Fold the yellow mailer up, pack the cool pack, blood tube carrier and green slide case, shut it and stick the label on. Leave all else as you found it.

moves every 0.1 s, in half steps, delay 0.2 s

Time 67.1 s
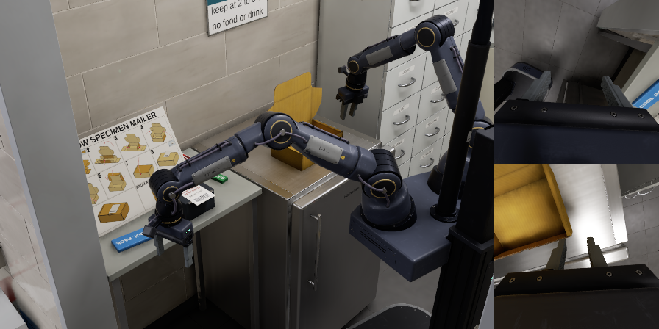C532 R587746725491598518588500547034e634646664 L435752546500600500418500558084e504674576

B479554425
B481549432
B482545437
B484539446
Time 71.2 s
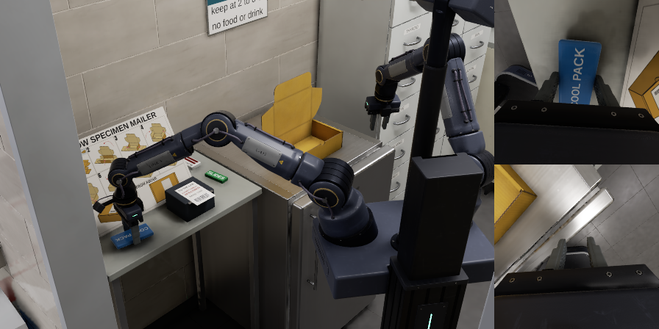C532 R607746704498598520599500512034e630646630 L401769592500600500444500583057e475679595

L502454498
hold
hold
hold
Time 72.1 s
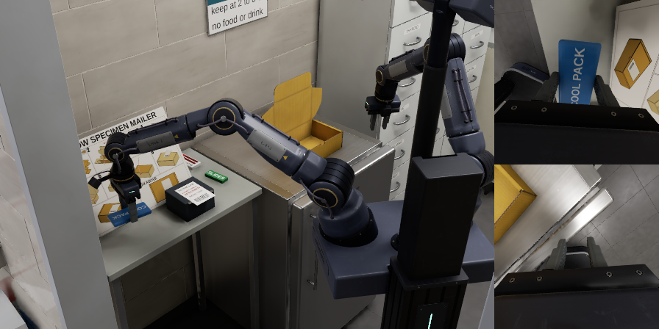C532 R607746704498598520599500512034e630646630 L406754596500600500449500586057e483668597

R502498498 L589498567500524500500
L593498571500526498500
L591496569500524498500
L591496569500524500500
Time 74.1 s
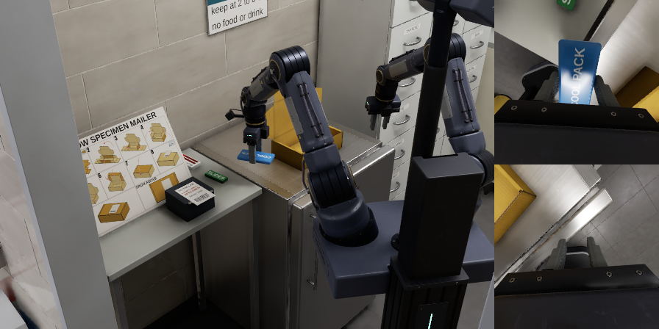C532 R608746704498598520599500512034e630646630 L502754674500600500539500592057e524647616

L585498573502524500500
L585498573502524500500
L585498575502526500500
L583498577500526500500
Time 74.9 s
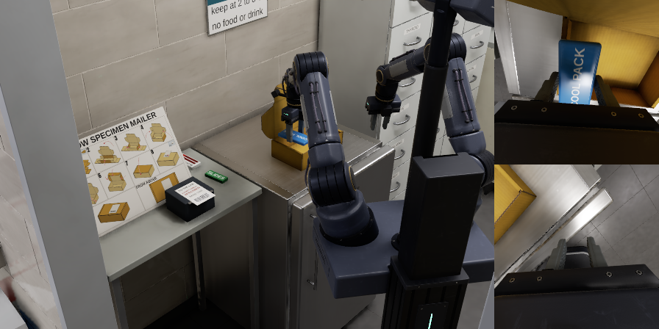C532 R608746704498598520599500512034e630646629 L538754707500600499570501572057e540662637

hold
hold
L500498498
hold
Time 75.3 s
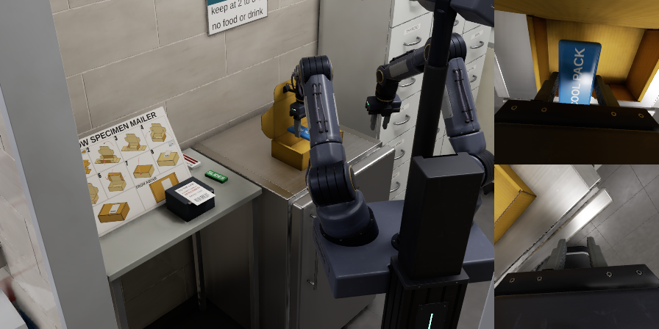C532 R608746704498598520599500512034e630646629 L541754711500600500573500569057e541663639

hold
L498498498
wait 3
L494538502
L486578506
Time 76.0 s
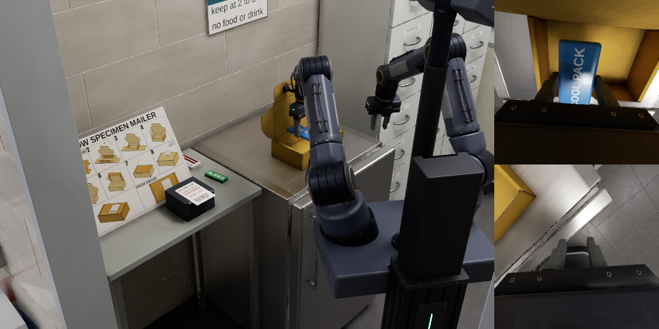C532 R608746704498598520599500512034e630646629 L541754711500600500572500569057e541663639

L486600506
L494590504
L500566498
L500536496
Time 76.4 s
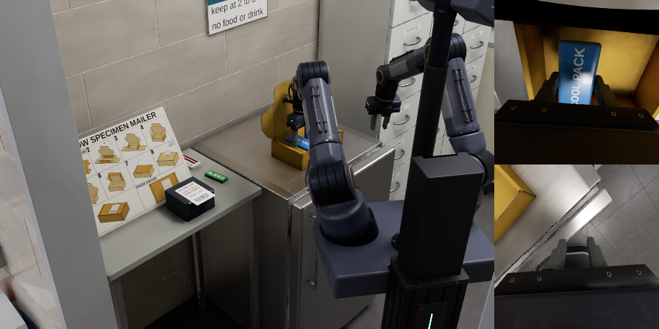C532 R608746704498598520599500512034e630646630 L539770712500600500572500569057e540673645

L500514498
hold
hold
L502500498500498500512
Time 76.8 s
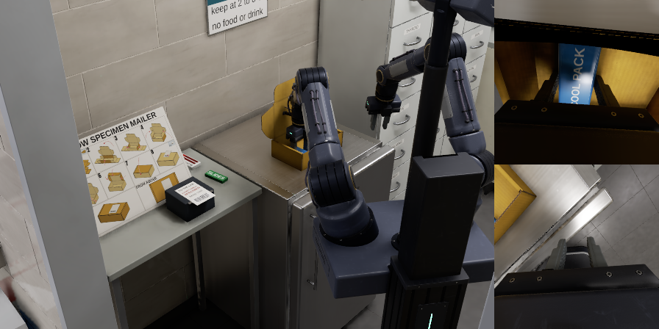C532 R608746704498598520599500512034e630646629 L539778712500600500572500569057e540675647

hold
L500500498500500500500
L500498498
hold
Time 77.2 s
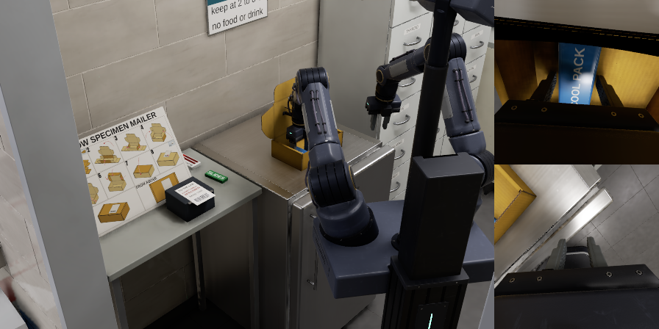C532 R608746704498598520599500512034e630646630 L539778712500600500572500569069e540675647

hold
L500490498
L500452498
L498410496
L484396486504500502500
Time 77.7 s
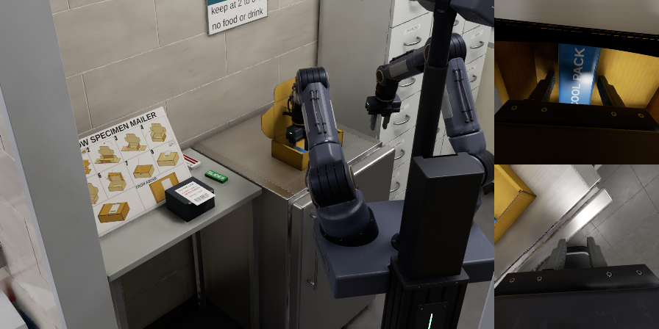C532 R608746704498598520599500512034e630646629 L539776712500600500572500569069e540673646

L464406472508498504500
L439432457512498506500
L421458445516498510504
L409474439518498512500
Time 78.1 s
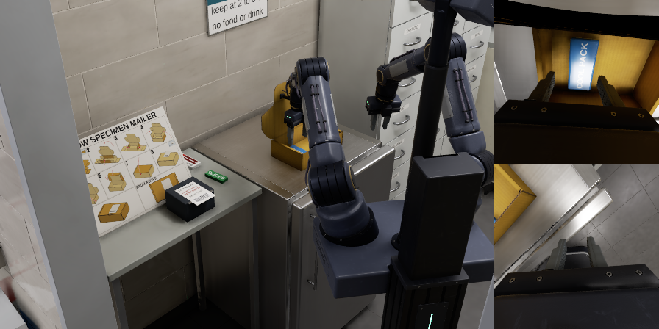C532 R608746704498598520599500512034e630646629 L534756709498600505572498570069e537659634

L407480439520498510500
L405484443520498510500
L403486447518500512500
L397488457518500512500
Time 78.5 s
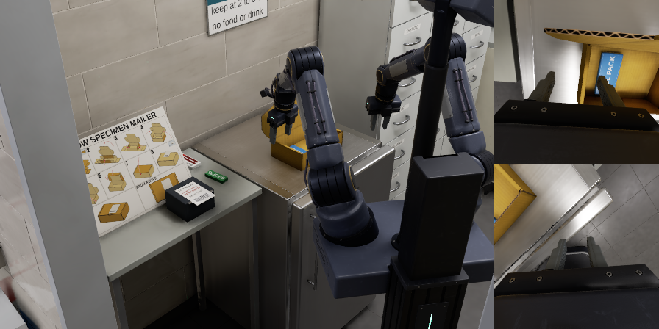C532 R608746704498598520599500512034e630646630 L514751696491598518571493570069e529648620

L392492469516498510500
L390494486510498510500
L390496502506498510500
L390500516502496510500
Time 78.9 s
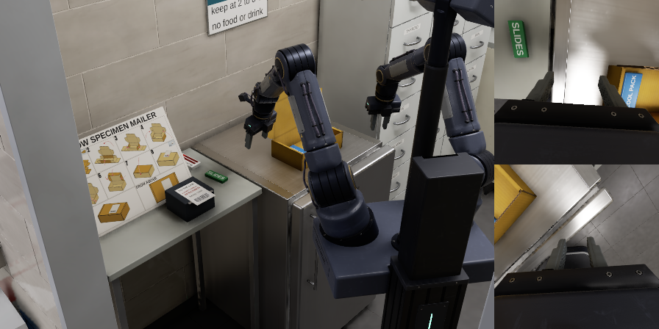C532 R608746704498598520599500512034e630646630 L491749688483594530571490570073e521646612

L392502523500496508500
L396502531500496506500
L397502537500496506500
L399502541498496506500
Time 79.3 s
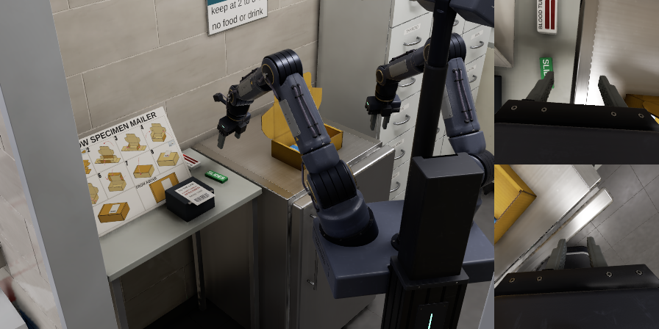C532 R608746704498598520599500512034e630646630 L467749692476592531570494571073e512653617

L401504545498498506500
L403504547498498506500
L411504547498498506500
L442500531498498504500
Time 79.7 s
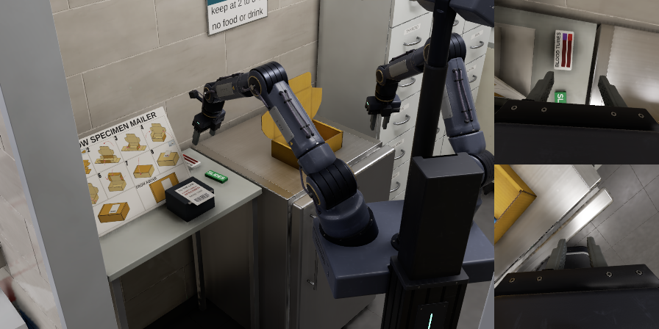C532 R608746704498598520599500512034e630646630 L445751701473592529568498573073e503669627

hold
hold
hold
L502498498
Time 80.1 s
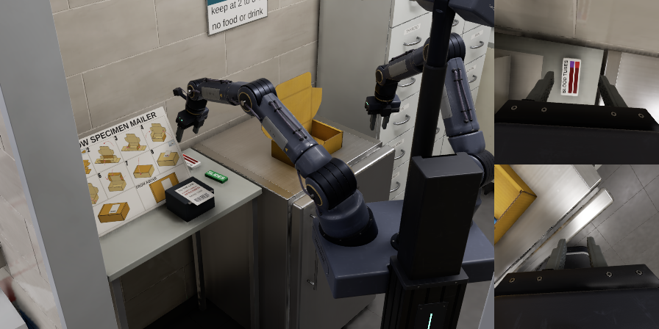C532 R608746704498598520599500512034e630646629 L435751706471592527568500574073e500677631

hold
L498522492
L492562484
L490594480
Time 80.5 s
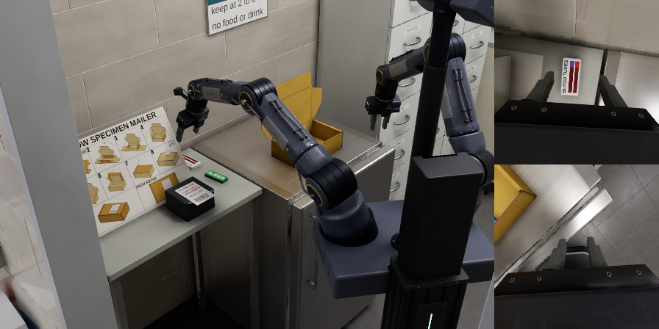C532 R608746704498598520599500512034e630646629 L435752706470591527568500574073e499678631

L494602484502502500500
L498588488500502500477
L500556494
L502526498
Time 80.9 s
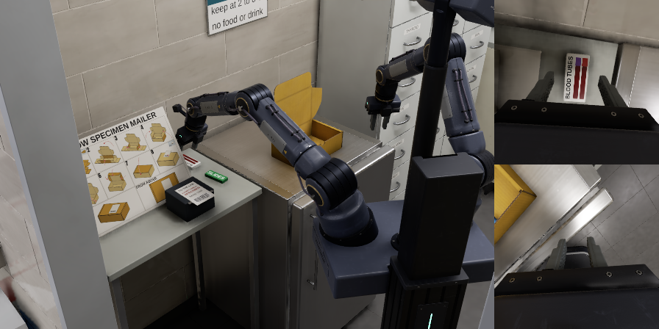C532 R608746704498598520599500512034e630646630 L433772703471592528568500573073e496686632

hold
hold
hold
L502498498
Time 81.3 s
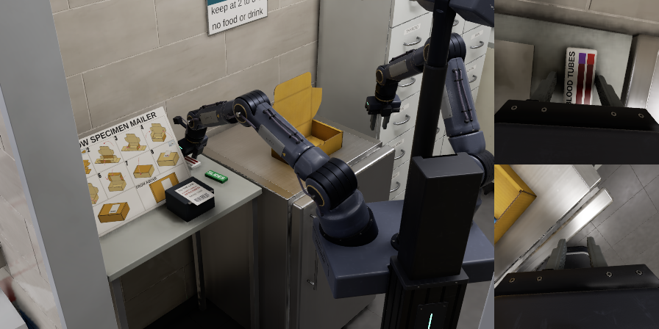C532 R608746704498598520599500512034e630646629 L432778703471592527568500573051e495688633

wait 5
L504496498
hold
hold
hold
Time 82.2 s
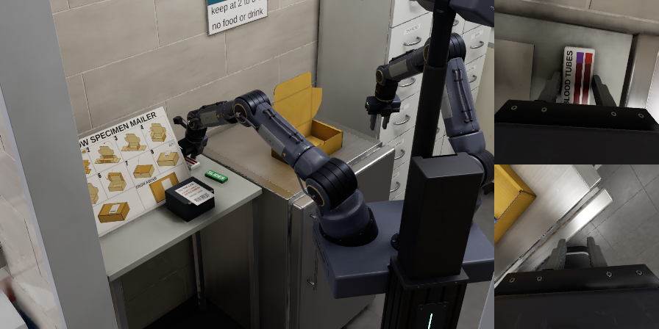C532 R608746704498598520599500512034e630646630 L433777703471592527568500573050e495688633

L502496498502500500496
hold
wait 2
L502498498500500502496
hold
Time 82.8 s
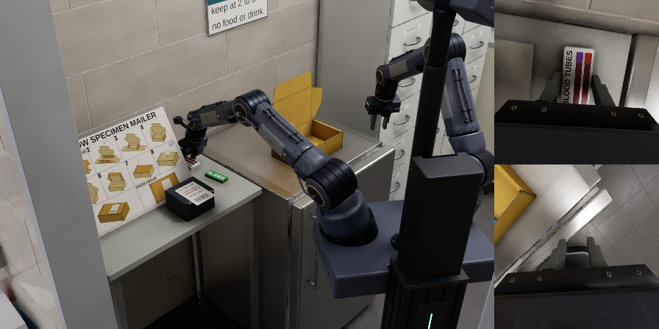C532 R608746704498598520599500512034e630646630 L433777703471591528568499573047e495687633

L504480498
L504450498
L504426502500500500500
L506422504
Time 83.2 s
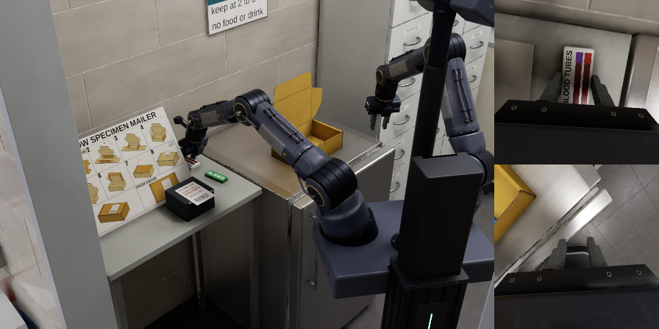C532 R608746704498598520599500512034e630646630 L433775703470591528568500573047e496684632

L510422508
L514424512
L514442510
L508470504
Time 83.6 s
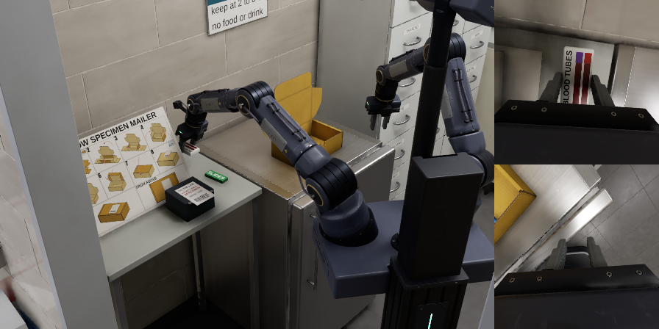C532 R608746704498598520599500512034e630646630 L434759704470591528568500573047e499677630

hold
hold
hold
L544498481498500498500
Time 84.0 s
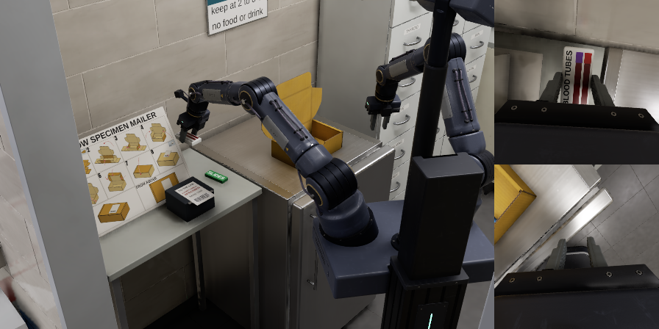C532 R608746704498598520599500512034e630646630 L435753705470591528568500573047e500676630

L586498467498500496500
L603494461498500494500
L601498459496498494500
L601500461494498494500
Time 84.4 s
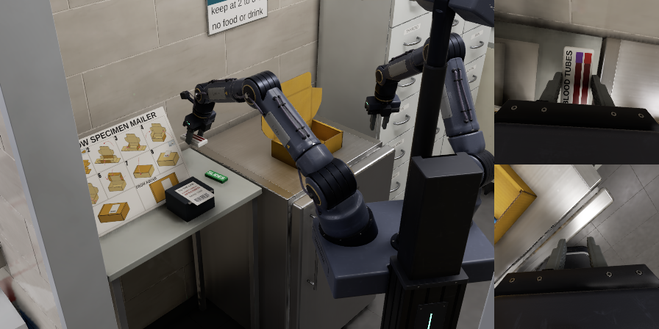C532 R608746704498598520599500512034e630646629 L447753701472592527568499573047e506665626

L601500463496500494500
L601498463496500494500
L602498465496500494500
L602498469496498496500
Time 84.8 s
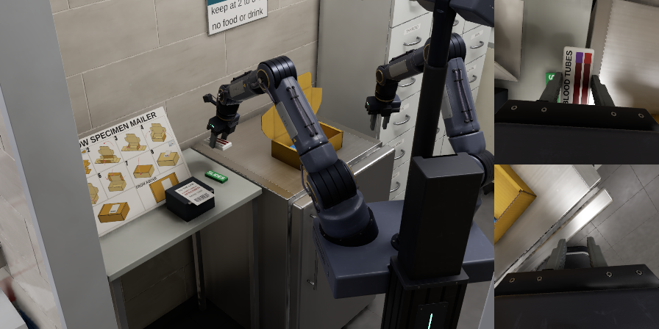C532 R608746704498598520599500512034e630646630 L469753693476594525568498574047e516654621

L604498471496498496500
L606498475
L604498483
L606496495500498500500
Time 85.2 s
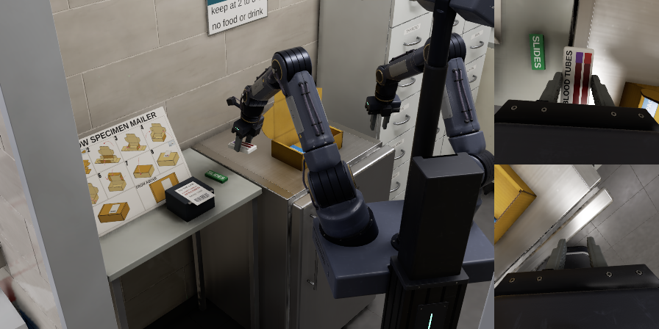C532 R608746704498598520599500512034e630646630 L491753687479595522567498574047e526647617

L604496507
L600496525502500502500
L595498539504502504500
L591498553504504506500
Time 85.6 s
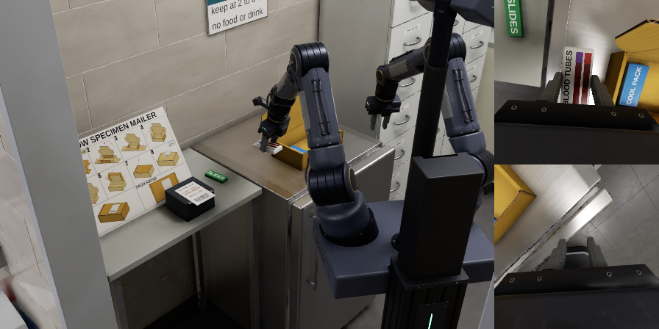C532 R608746704498598520599500512034e630646630 L513753687478595522566498575047e539645618

L585498563504504506500
L579498569504504504500
L575498569504506504500
L575498571504506504500
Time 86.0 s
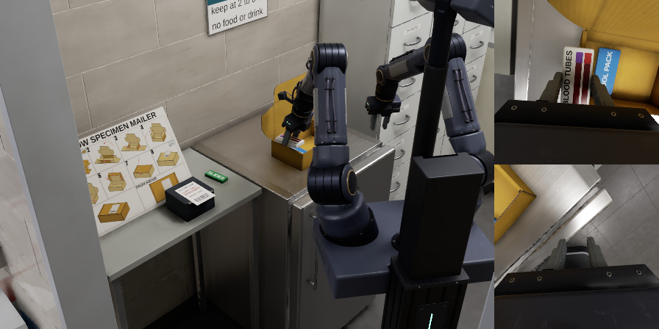C532 R608746704498598520599500512034e630646630 L532753700475594525568499573047e552650625

L573498573504504504500
L571498575504504504500
L565500569504506504500
L541500541
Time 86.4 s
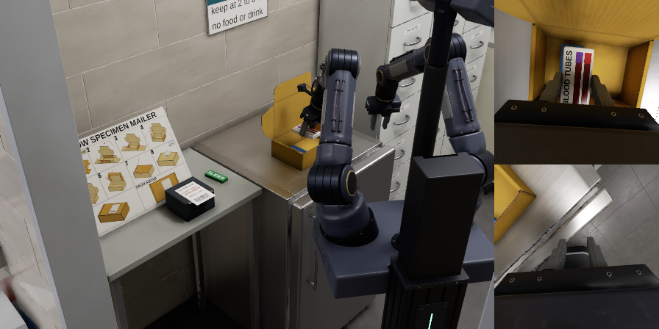C532 R608746704498598520599500512034e630646630 L548753716473592527571500571047e562659634

L514498514
hold
hold
hold
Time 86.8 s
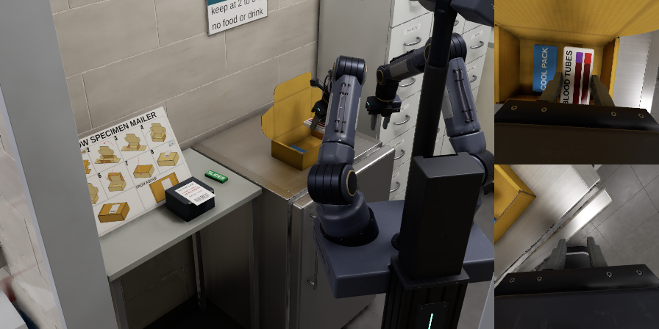C532 R608746704498598520599500512034e630646629 L555753724472591529572500569047e565663637

hold
L496498496
hold
L496500498
hold
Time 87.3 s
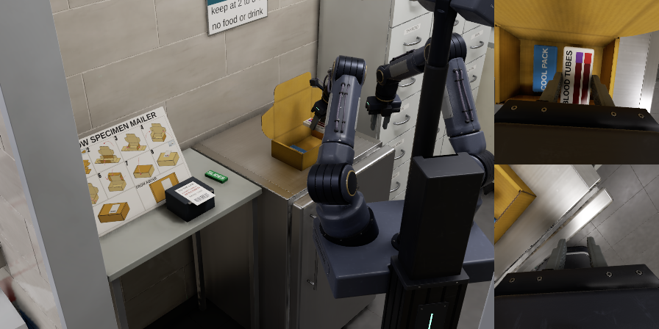C532 R608746704498598520599500512034e630646630 L555753724472591529572500569047e565663637

L500498498
hold
L500518500
L496558504
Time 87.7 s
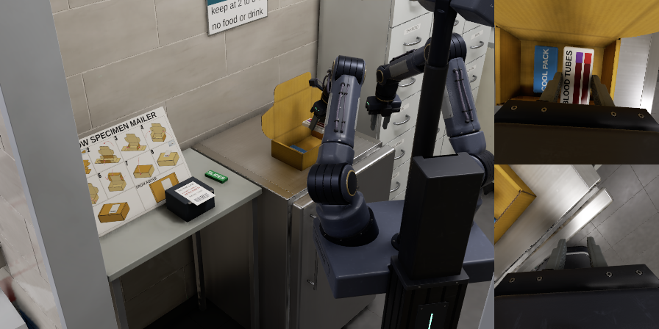C532 R608746704498598520599500512034e630646630 L554753724472591529572500569047e565663637

L494586506500502502500
L496596502
L498580500
L500550498
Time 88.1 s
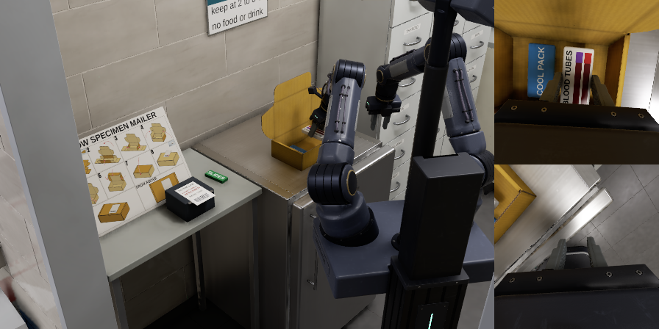C532 R608746704498598520599500512034e630646630 L554767725472591529573500569047e567672643

L500522498
L500506496
hold
L500500498500500500500
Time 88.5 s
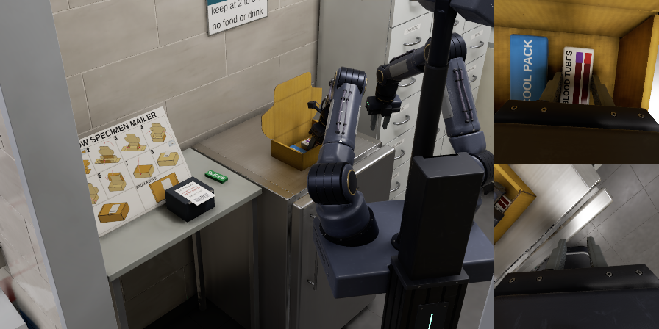C532 R608746704498598520599500512034e630646629 L553777725472591530573500569047e568676645

hold
L498500498500500500513
hold
hold
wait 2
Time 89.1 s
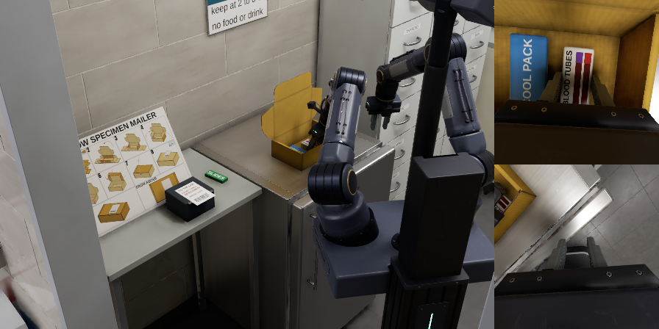C532 R608746704498598520599500512034e630646630 L553777725472591530573500569054e567676645

hold
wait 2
L500474498
L500432498
L494404492
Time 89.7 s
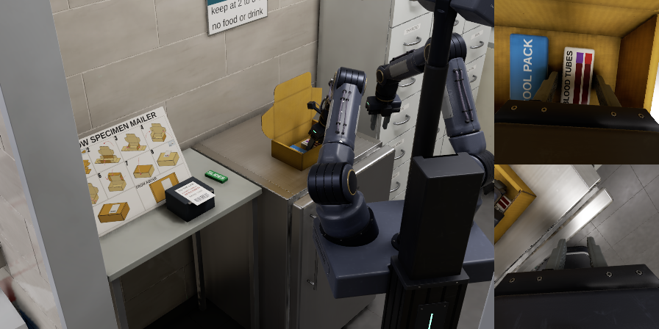C532 R608746704498598520599500512034e630646629 L553775725472591530573500569060e567675644

L482402484500498498500
L460422471500498494500
L435448455500498490500
L421470441500496488497
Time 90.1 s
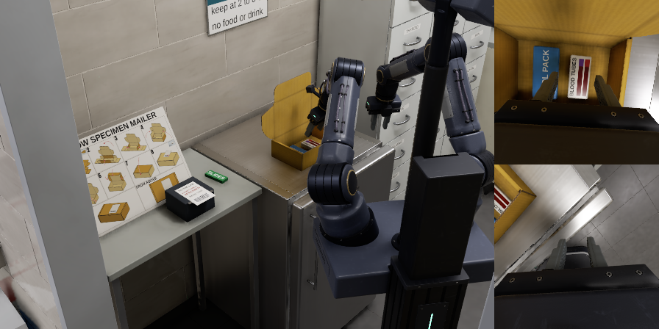C532 R608746704498598520599500512034e630646629 L549756722474592530572498569060e562662637

L417480439500496488500
L415482439500496490500
L417482439498496490500
L417482441496496488500
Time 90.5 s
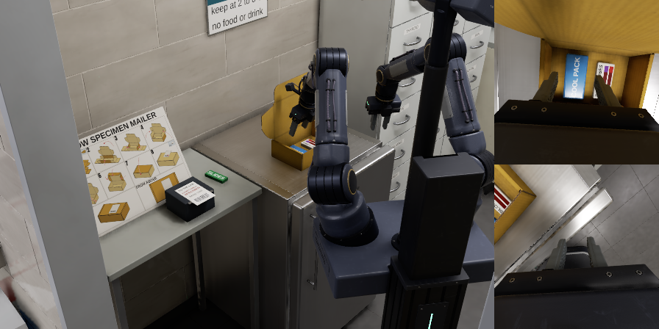C532 R608746704498598520599500512034e630646630 L531751709481594529570492571057e547651627

L413480441496494488500
L415482445496496490500
L411484447494496490500
L407490449490496490500
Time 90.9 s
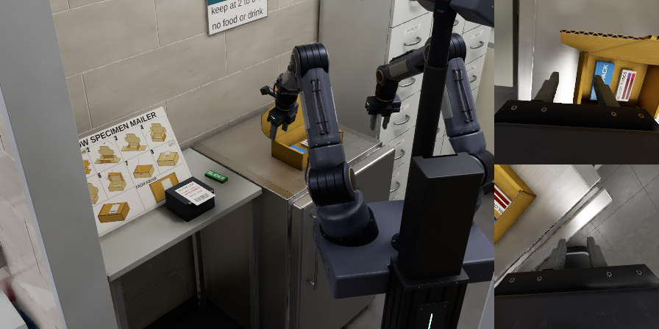C532 R608746704498598520599500512034e630646630 L513747697488596527567488573057e532646618

L407496455488496490500
L403502459488496492500
L403506463488496494500
L404510465484498494500
